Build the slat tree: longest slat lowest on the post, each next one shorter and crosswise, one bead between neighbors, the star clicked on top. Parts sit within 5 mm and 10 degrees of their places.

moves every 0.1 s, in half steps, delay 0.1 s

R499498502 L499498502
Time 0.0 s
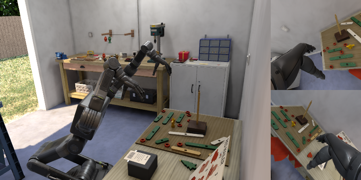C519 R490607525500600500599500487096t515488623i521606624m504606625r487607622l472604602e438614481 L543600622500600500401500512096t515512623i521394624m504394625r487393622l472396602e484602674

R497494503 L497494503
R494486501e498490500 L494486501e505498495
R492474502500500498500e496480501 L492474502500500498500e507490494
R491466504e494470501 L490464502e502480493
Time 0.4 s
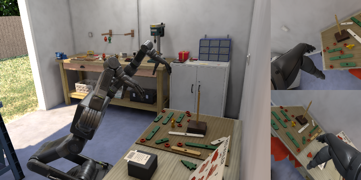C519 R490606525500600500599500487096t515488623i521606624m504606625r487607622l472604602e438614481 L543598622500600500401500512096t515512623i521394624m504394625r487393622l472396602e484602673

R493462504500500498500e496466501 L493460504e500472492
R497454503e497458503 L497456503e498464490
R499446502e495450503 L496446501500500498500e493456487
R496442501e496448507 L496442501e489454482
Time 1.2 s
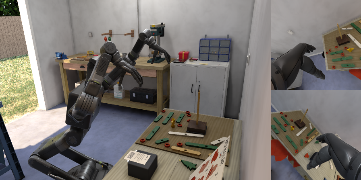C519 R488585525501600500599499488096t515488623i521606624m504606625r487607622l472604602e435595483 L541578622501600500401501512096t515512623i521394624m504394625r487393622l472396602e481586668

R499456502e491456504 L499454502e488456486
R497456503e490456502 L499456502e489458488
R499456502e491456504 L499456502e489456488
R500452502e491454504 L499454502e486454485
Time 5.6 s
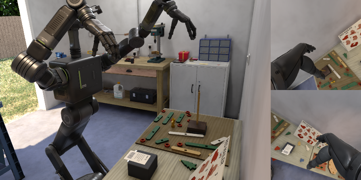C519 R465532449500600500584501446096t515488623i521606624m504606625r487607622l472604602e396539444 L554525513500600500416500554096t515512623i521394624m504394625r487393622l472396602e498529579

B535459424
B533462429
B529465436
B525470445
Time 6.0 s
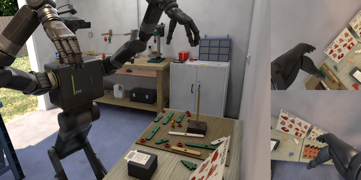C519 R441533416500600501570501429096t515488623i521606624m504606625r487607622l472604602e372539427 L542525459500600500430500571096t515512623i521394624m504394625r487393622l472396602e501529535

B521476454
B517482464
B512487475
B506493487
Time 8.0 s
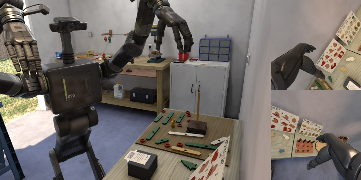C519 R421532400500600500560500420096t515488623i521606624m504606625r487607622l472604602e352539419 L527525429500600500440500580096t515512623i521394624m504394625r487393622l472396602e497529504

E651564
E660568
E658568
E647563
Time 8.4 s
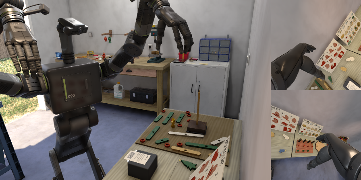C519 R422532400500600500560500420096t515488623i521606624m504606625r487607622l472604602e352539419 L527525429500600500440500580096t515512623i521394624m504394625r487393622l472396602e497529504

E626554
E598542
E562526
hold
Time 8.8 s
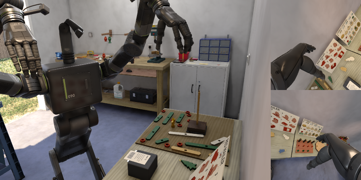C519 R422532400500600500560500420096t515488623i521606624m504606625r487607622l472604602e352539419 L527525429500600500440500580096t515512623i521394624m504394625r487393622l472396602e497529504

hold
hold
hold
hold
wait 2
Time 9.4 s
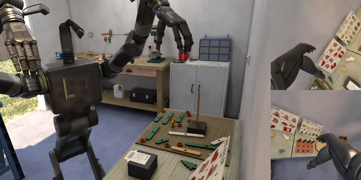C519 R422532400500600500560500420096t515488623i521606624m504606625r487607622l472604602e352539419 L527525429500600500440500580096t515512623i521394624m504394625r487393622l472396602e497529504

Lm500503500
Li498500500m500520498r500513502l500503502
Li496500500m500547483r500546492l502524507
Li495500500m502556459r502562468l506556494
Lm502541454r503551450l507562465
Li498500500m502517466r502523453l505539452
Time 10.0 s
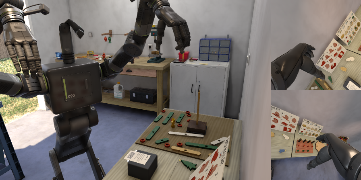C519 R422532400500600500560500420096t515488623i521606624m504606625r487607622l472604602e352539419 L527525429500600500440500580076t515512623i517395624m505448598r488449604l475437606e497529504

Lr501505474l501511465
Lr500500491l500498486
Lt500499500i500501500r500499497l500499495
L501508513496498505500t500494501i499507501m500500499l501500497
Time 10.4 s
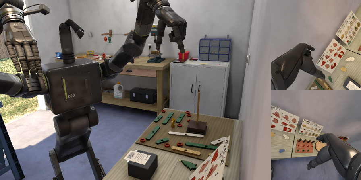C519 R422532400500600500560500420096t515488623i521606624m504606625r487607622l472604602e352539419 L527525429500600500440500580072t515512623i516395624m506457575r490460568l478461562e497529504

L503524527492494510500t500488501i500511501
L508542541487488517500t500485501i500514501e596574540
L510554555484484522500t500487500i500514500e600586554
L512564566480482525500t500487500i500513500e595596560
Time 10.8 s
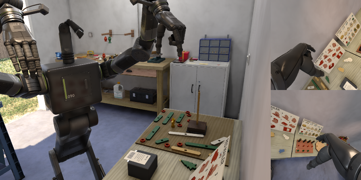C519 R421532400500600500560500420096t515488623i521606624m504606625r487607622l472604602e352539419 L527530432494600495437500577055t515501624i515406625m506457574r490460566l479461560e509538508

R499498504 L512570572478482526500t500486500i500513500e588606575
L510572578476480525500t500493500i500505500
L510576583477480523500t499500500i500501500
L513578588477478521500t500498500i500503500
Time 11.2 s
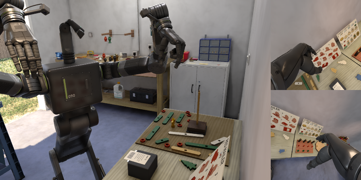C519 R422532400500600500560500420096t515488623i521606624m504606625r487607622l472604602e352539419 L529544445480595477427501568032t515486624i515421625m506457574r490460566l479461560e528559523

L516580591475476521500
L519582588476474519500t500496500
L521584587477472517500t500496500i500504500
L523582581480472514500t501485498i501515498m500500498r500500498l500500498
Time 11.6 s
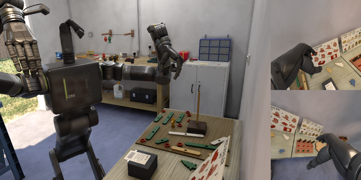C519 R422532400500600500560500420096t515488623i521606624m504606625r487607622l472604602e352539419 L533563464473585454415501552029t515484624i515424625m506457574r490460566l479461560e536586551

L527584578481470512500t500498500i499500500m500500501r500501500l501500500e484558648
L526582569484470509500m500500501l500500501
L527578561487470506500i499492501m500500501r500500501l500500501
L525574554490470503500
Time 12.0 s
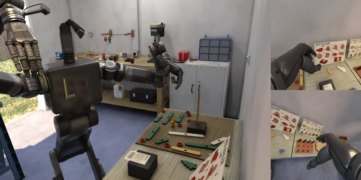C519 R422532400500600500560500420096t515488623i521606624m504606625r487607622l472604602e352539418 L538578477477576439406500535022t515479624i515428625m506457574r490460566l479461559e533594574

L525570548493472502500
L524568545496474500500e463528567
L528574546496472500500e456568539
L536586552495466502500e447590529
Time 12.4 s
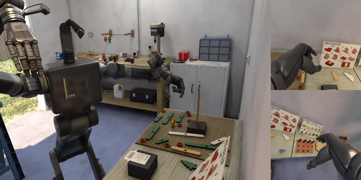C519 R422532400500600500560500420096t515488623i521606624m504606625r487607622l472604602e352539418 L545594489491571430401500513026t515481624i515425626m506457574r490460566l478461560e523601596

L542594554499464502500
L543596550502462501500
L544596544504460500500
L544598536504460501500
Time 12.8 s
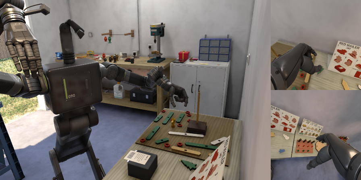C519 R422532400500600500560500420096t515488623i521606624m504606625r487607622l472604602e352539418 L553610498506570429400500491026t515481624i515425626m506457574r490460566l478461560e514613600

L547598530506460502500e469544491
L549594524508460503500e480538480
L551590519508460503500e489538466
L549584512509460503500e494542453
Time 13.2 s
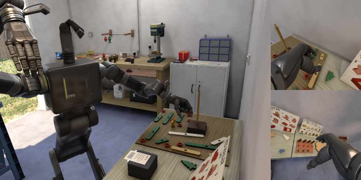C519 R422532400500600500560500420096t515488623i521606624m504606625r487607622l472604602e352539418 L564630505525572436407499464026t515481624i515425626m506457574r490460566l478461560e508623598

L550582508509462503500e498540442
L550576503509462505500e499536434
L551574502510462508500e502532426
L549566499510462508500e506526421
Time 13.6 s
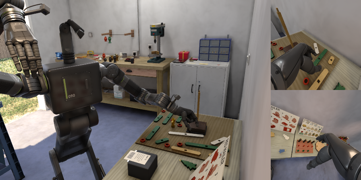C519 R422532400500600500560500420096t515488623i521606624m504606625r487607622l472604602e352539418 L575648508538577449420500439026t515481624i515425626m506457574r490460566l478461560e507631587

L548564496508462507500e509520418
L545558493507462509500
L541548494507462509500
L536542494507462509500
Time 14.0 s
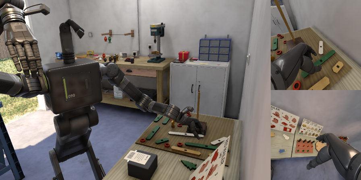C519 R422532400500600500560500420096t515488623i521606624m504606625r487607622l472604602e352539418 L586662508545582465440499420026t515481624i515425626m506457574r490460566l478461560e508635570

L529532496505464508500
L523524496504468508500
L514514497502478505500
hold
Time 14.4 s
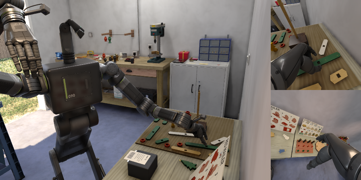C519 R422532400500600500560500420096t515488623i521606624m504606625r487607622l472604602e352539418 L593670507547586481462500407026t515482624i515425626m506457574r490460566l478461560e510634553

L499500502500496500500
hold
hold
hold
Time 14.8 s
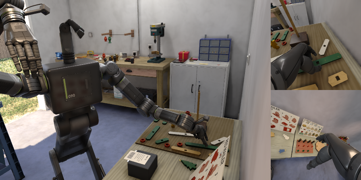C519 R422532400500600500560500420096t515488623i521606624m504606625r487607622l472604602e352539418 L593671507547587484467500406026t515482624i515425626m506457574r490460566l478461560e511634550

hold
hold
L497494501
hold
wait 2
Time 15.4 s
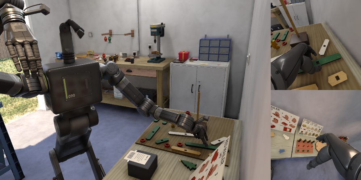C519 R422532400500600500560500420096t515488623i521606624m504606625r487607622l472604602e352539418 L593670507547587483467500406026t515482624i515425626m506457574r490460566l478461560e511634550

hold
L499502502
L499506502
L497510501
L498510499
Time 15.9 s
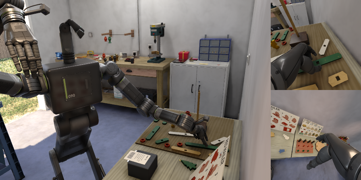C519 R422532400500600500560500420096t515488623i521606624m504606625r487607622l472604602e352539418 L593671507547587484467500406026t515482624i515425626m506457574r490460566l478461560e510634550

L498510499
L498508499
L497508501
L499508502
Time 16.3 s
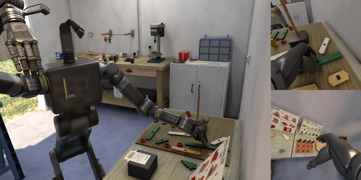C519 R422532400500600500560500420096t515488623i521606624m504606625r487607622l472604602e352539418 L593674506547587484467500406026t515482624i515425626m506457574r490460566l478461560e510634549

L499508502
L497508501
L497506501
L499504502
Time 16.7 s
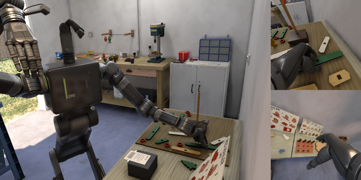C519 R422532400500600500560500420096t515488623i521606624m504606625r487607622l472604602e352539418 L593676507547587483467500406026t515482624i515425626m506457574r490460566l478461560e509635549

L499502502
L499502502
L497502501
L497502501
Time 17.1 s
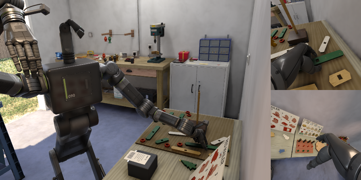C519 R422532400500600500560500420096t515488623i521606624m504606625r487607622l472604602e352539418 L593677507547587484467500406026t515482624i515425626m506457574r490460566l478461560e509635549

L497502501t500501500
L500504500
L500498500
hold
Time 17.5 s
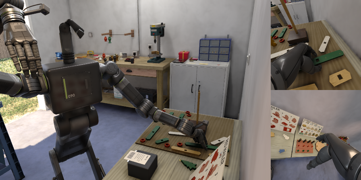C519 R422532400500600500560500420096t515488623i521606624m504606625r487607622l472604602e352539418 L593677507547587483467500406026t516481624i515425626m506457574r490460566l478461560e509635549

hold
L499498502
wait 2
Lt500495500i500505500
L497498501
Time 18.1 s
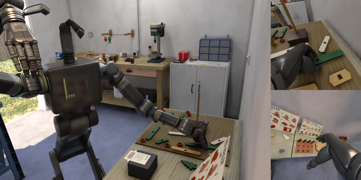C519 R422532400500600500560500420096t515488623i521606624m504606625r487607622l472604602e352539418 L593677507547587483467500406026t515482624i515425626m506457574r490460566l478461560e509635549

Li500506500
L500498500t500496500i500506500
Lt499496500i500506500
Li500506500
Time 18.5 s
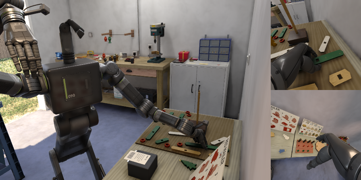C519 R422532400500600500560500420096t515488623i521606624m504606625r487607622l472604602e352539418 L593677506547587483467500406018t516477624i515431626m506457574r490460566l478461560e509635549

L499498502t499495500i500506500
Lt499495500i500506500
Lt500498499i500503499
Lt500492498i501508497m500500499r500500499l500500499
L499494502t501485496i502514495m500500497r500500497l501500497
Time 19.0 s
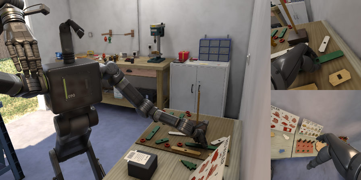C519 R422532400500600500560500420096t515488623i521606624m504606625r487607622l472604602e352539418 L593677506547587483467500406014t515476625i515436626m506457574r490460566l478461560e509635549

L499488502t501483496i502515496
L499476502t501486497i502511497m500500497r500500497
L499466502500502500500t501491498i501507498m500500497r500500497l501499497
L498450506500506500500t501492498m500500497
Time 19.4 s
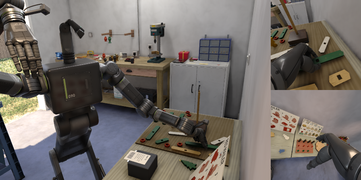C519 R422532400500600500560500420096t515488623i521606624m504606625r487607622l472604602e352539418 L593675507547587483467500406013t515474624i515437626m506457571r490460563l479461557e509635549

L497438509499512502500m500500497r500500497
L494426515501518503500t501490498i502510497m500500497r500500497l500500498
L497418520502524505500t501488498i502511497m500500497l500500498
L497412525502528505500t501486497i502513496m500500497r500499497l500500498e524478556
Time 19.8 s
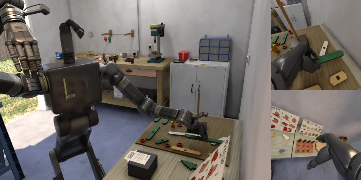C519 R422532400500600500560500420096t515488623i521606624m504606625r487607622l472604602e352539418 L593663508545587480460500409013t515475624i515437625m506456568r490460560l479460554e511634555

L497406526502532505500t502485496i502515495m500500497l500499498e526472563
L495400532503536503500t501483495i502516494e525466567
L496400535503538503500t502482495i503517494m500499498r500499499e521462565
L496400539503538503500l500499499e521458565
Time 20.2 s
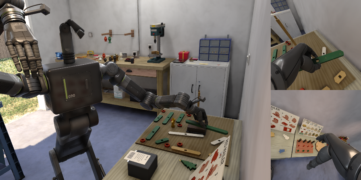C519 R422532400500600500560500420096t515488623i521606624m504606625r487607622l472604602e352539419 L592645513536589473440500420013t515474624i515437625m506456564r490459557l479459552e516628567

L497400542503540503500r499499499
L498402546503540503500
L499408549502540501500
L500416551500540500500r500498499
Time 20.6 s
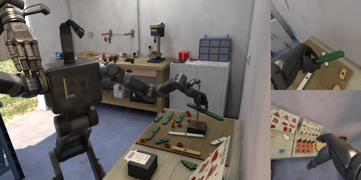C519 R422532400500600500560500420096t515488623i521606624m504606625r487607622l472604602e352539418 L591625521525591466420500440013t515474624i517437625m506455563r490458556l478458551e520619580

L502422554500538500500
L503432556500538500500
L504444559498538499500
L505454562498540499500
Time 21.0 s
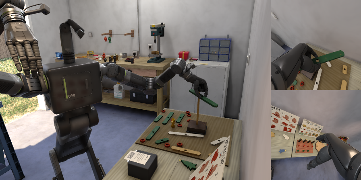C519 R422532400500600500560500420096t515488623i521606624m504606625r487607622l472604602e352539418 L591609532515591460406500465013t515474624i517437625m506455563r490457555l478458551e520612591

L507466562498540499500
L510476561496540499500
L510488559496538499500
L510498555496538500500
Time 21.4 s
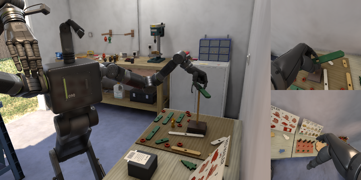C519 R422532400500600500560500420096t515488623i521606624m504606625r487607622l472604602e352539418 L593601547502589455400500496013t515474624i517437625m506455563r490457555l478458551e517612596

L510504548496538500500
L508510541496538500500
L507514534496538500500
L504518523496534500500
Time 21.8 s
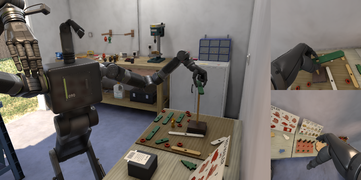C519 R422532400500600500560500420096t515488623i521606624m504606625r487607622l472604602e352539418 L594602556490588453402500520013t515474624i517437625m506455563r490457555l478458551e517610597

L501518513496526499500t503482495i501516495
L500512506498516499500
Lt503485496i501514496
Lt502491498i501509498
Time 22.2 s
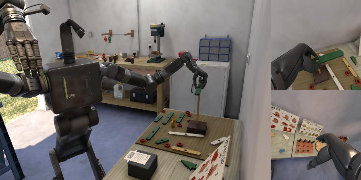C519 R422532400500600500560500420096t515488623i521606624m504606625r487607622l472604602e352539418 L595606559481586453408501539013t516474624i515437625m506455563r490457555l478458551e519608597

Lt501493498i501508498
Lr500500501
Ll500500501
L499500497502502501500m500500501
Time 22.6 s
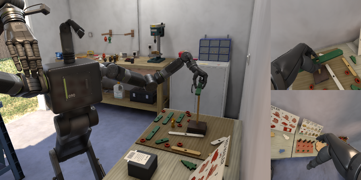C519 R422532400500600500560500420096t515488623i521606624m504606625r487607622l472604602e352539418 L595606559481586454408500539014t517474624i515436626m506455563r490457556l478458551e519608597

L500504496503506499500
L499506497501508498500
L499506497t499492499
L498506499500502500500
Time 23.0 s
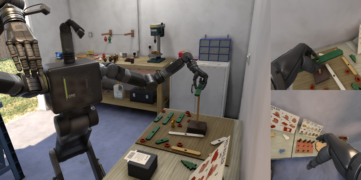C519 R422532400500600500560500420096t515488623i521606624m504606625r487607622l472604602e352539418 L595607559479587455409500542014t517474624i515436626m506455563r490457557l478458552e519608597

L498506499
L498508499
L498508499
L498504499
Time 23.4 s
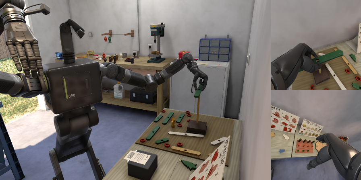C519 R422532400500600500560500420096t515488623i521606624m504606625r487607622l472604602e352539418 L595609559479587455410500543014t516474625i515436626m506455563r490457557l478458552e519609597

hold
hold
hold
hold
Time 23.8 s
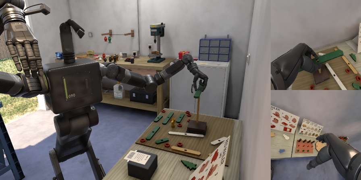C519 R422532400500600500560500420096t515488623i521606624m504606625r487607622l472604602e352539418 L595610559479587455410500543014t516474625i515436626m506455563r490457557l478458552e518609597

L497498497
hold
hold
hold
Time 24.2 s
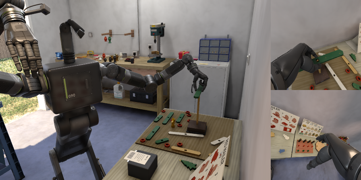C519 R422532400500600500560500420096t515488623i521606624m504606625r487607622l472604602e352539418 L595610559479587455410500543014t516474625i515436626m506455563r490457557l478458552e518609597

L498496499500498500500
L499496497500496500500
L497500497500494500500
L497504497
L498506499
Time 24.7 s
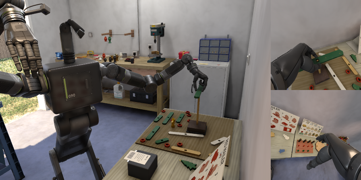C519 R422532400500600500560500420096t515488623i521606624m504606625r487607622l472604602e352539418 L595610559480587455409500541014t516474625i515436626m506455563r490457557l478458552e518610597

L498508499
L498506499
hold
hold
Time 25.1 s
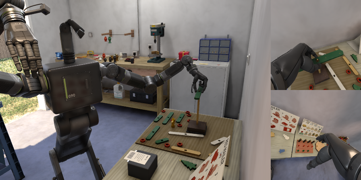C519 R422532400500600500560500420096t515488623i521606624m504606625r487607622l472604602e352539418 L595612559480587454408500540014t516474625i515436626m506455563r490457557l478458552e517611596

L498516499
L498536499
L498560499t499492498
L498576499
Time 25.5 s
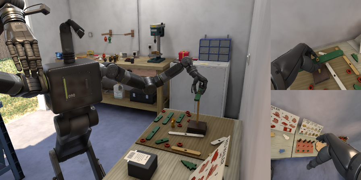C519 R422532400500600500560500420096t515488623i521606624m504606625r487607622l472604602e352539418 L595616559480587454408500540014t516474625i515436626m506455563r490457557l478458552e516613596

L498594499
L498604499
L498610499
L498608499
